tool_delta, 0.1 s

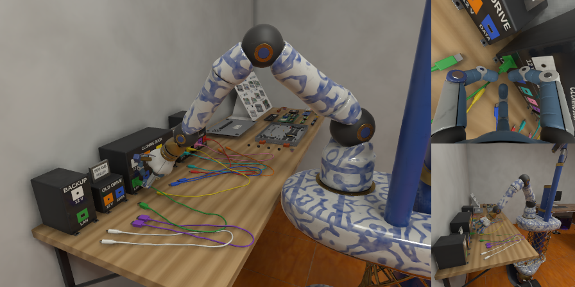R -255 432 871, -63 71 32, 8 -35 93, 20, tips 0 -18 132, 15 9 133, -15 9 133. Base. Camera 494, -1 34 94, 100 4 0

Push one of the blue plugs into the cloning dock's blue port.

R495498480501497499500t500500500i499500500m500500500
